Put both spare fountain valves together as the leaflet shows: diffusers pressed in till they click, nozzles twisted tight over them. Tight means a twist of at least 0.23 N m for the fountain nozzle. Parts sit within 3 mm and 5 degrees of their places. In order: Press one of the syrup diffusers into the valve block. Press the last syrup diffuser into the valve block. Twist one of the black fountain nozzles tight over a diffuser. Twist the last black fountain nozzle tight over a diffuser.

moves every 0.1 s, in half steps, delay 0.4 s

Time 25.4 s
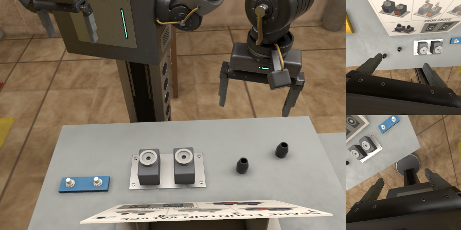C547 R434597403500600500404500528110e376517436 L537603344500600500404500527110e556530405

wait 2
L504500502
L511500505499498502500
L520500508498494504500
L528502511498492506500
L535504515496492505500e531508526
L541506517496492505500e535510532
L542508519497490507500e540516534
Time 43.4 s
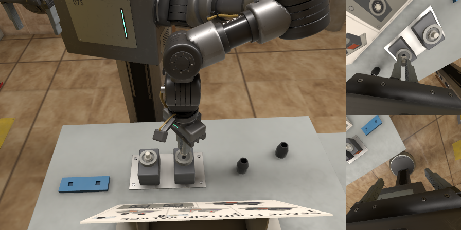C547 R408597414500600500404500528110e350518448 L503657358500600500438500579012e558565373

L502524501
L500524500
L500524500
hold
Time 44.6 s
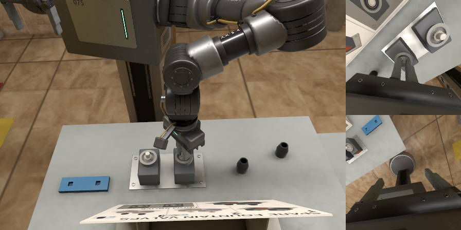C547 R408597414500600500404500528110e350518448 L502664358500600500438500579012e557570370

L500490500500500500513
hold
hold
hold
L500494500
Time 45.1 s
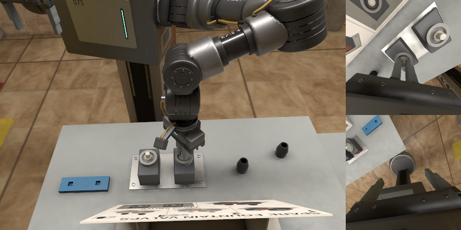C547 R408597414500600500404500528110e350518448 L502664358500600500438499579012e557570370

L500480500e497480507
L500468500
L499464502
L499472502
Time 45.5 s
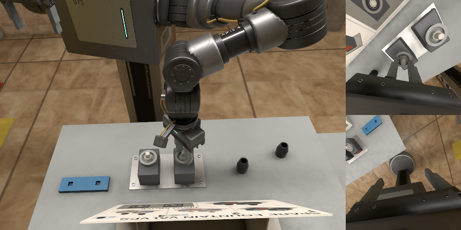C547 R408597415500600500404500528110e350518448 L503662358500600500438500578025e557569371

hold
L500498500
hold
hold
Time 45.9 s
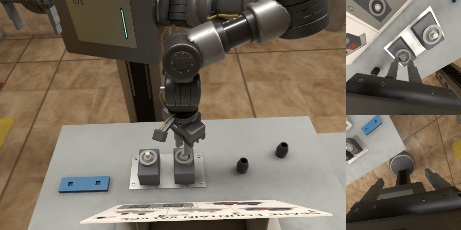C547 R408597414500600500404500528110e350518447 L502656358500600500438500578025e558565373

B500500501
B497500510
B491500527
R504498502 L504500502 B485499545
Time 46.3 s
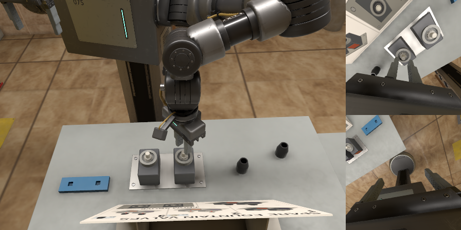C547 R408597414500600500404500528110e350518447 L503655358500600500438500578025e558564373

L508498506 B481499557
B480499560
B482499555
B485499547
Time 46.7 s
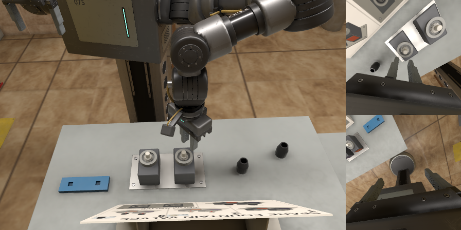C547 R412597414500600500403500523110e351518446 L509655363500600501434500575025e562564379

B490500529
L495500496 B496500511
L495500496
hold
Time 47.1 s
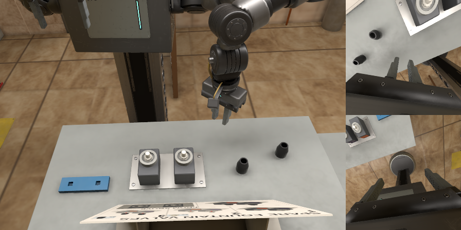C547 R427596418500600500400500505110e361518437 L532655384499600500422500562025e580564409

hold
R500500503
hold
L500500500
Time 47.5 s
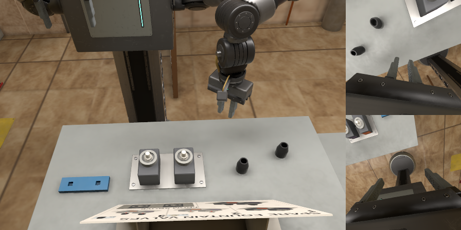C547 R429597418500600500400500502110e364518435 L534655388500600500420500560025e584564418

hold
hold
hold
L503500500500500500531
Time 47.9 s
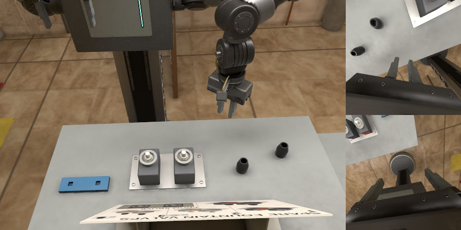C547 R429597418500600500400500502110e364518435 L534655388500600500420500560025e584564417

L523506493
L547514481
L573522471
L589528463
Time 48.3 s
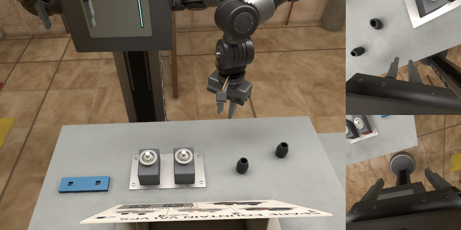C547 R429597418500600500400500502110e364518435 L534655388500600500420500560025e584564417

L599530460e530528526
L599530460e524524521
L597528459e519524515
L593528461e512522507
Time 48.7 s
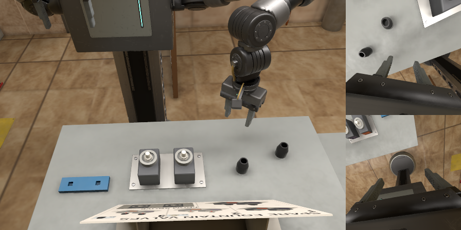C547 R429597418500600500400500502110e364518435 L546658383499600500420499560056e588568420

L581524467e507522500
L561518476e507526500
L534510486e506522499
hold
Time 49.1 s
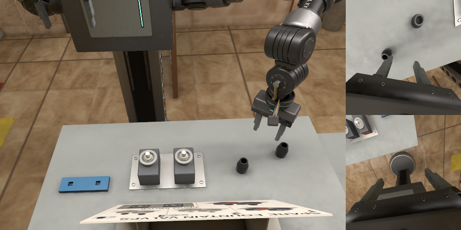C547 R429597418500600500400500502110e364518435 L566665375499600501420499560056e594574425

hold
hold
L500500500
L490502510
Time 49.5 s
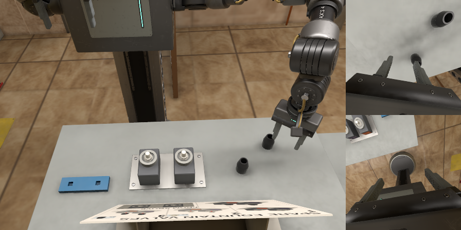C547 R429597418500600500400500502110e364518435 L577668370499600500420499560056e595579425

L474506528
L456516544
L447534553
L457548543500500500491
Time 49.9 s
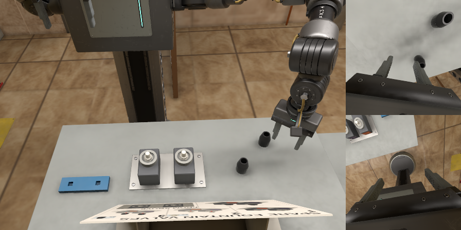C547 R429597418500600500400500502110e364518435 L577668370500600500420500560056e595579425

L480554523
L496544505
L500522500
hold
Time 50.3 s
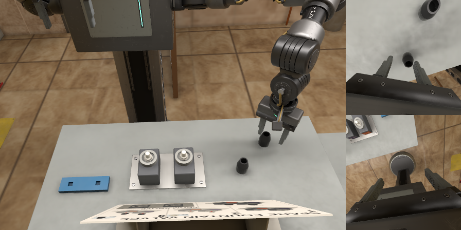C547 R429597418500600500400500502110e364518435 L568673380500600500420500560056e597582428

L499498502
L499498502500500500460
L500500500500500500460
L500500500500500500467
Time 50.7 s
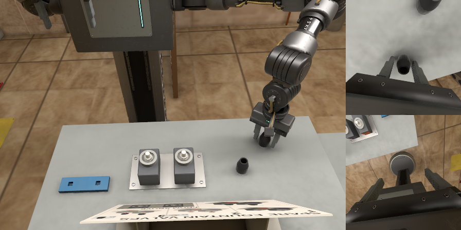C547 R429597418500600500400500502110e364518435 L567681381500600500420500560047e598586426

hold
hold
hold
hold
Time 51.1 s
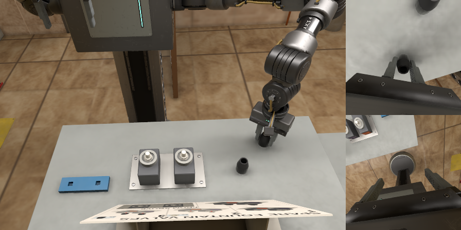C547 R429597418500600500400500502110e364518435 L566680381500600500420500560033e598586427

hold
L492484497
L479468491
L455454483
L433450476
L419450471
L412454467
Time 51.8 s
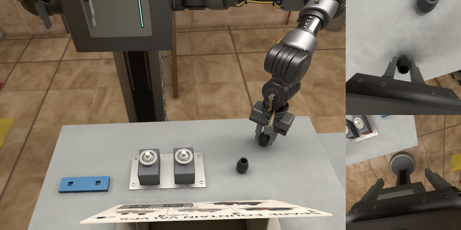C547 R429597418500600500400500502110e364518435 L565678381500600500420500559033e598585427

L412456467e441462445
L410456469e435458447
L409458468
L409462468
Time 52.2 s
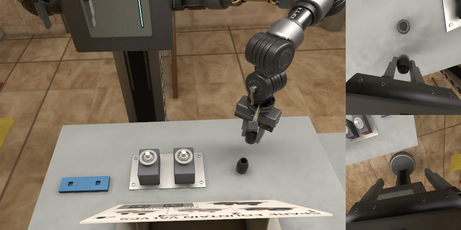C547 R429597418500600500400500502110e364518435 L551668376500600500420500560033e591579419

L407466466
L407472466
L407480466
L409488468e419486461
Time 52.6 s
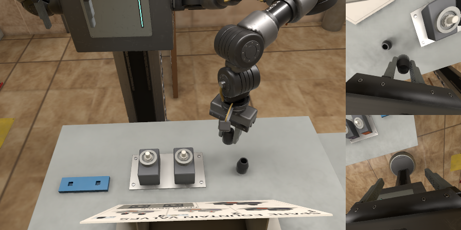C547 R429597418500600500400500502110e364518435 L532659369500600500420500560033e578571408

L421496472
L443504479
L470504490
hold
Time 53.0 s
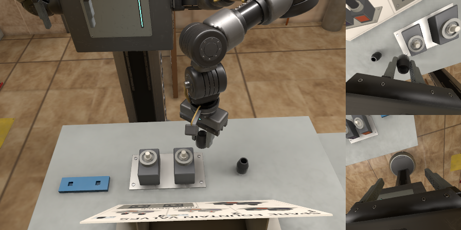C547 R429597418500600500400500502110e364518435 L513654362500600500420500560033e562567397

hold
L502500501
hold
L498508499
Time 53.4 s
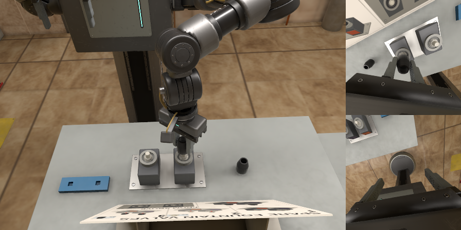C547 R429597418500600500400500502110e364518435 L502654358500600500420500560033e550567392

L500520500
L502528501
L502532501
L500528500
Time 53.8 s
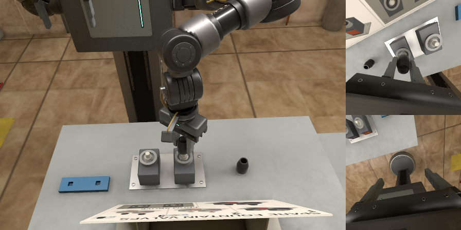C547 R429597418500600500400500502110e364518435 L502655358500600500420500560033e550567392

L500524500
L500514500500516500500
L500506500499546502500e499494502
L500506500500578500500
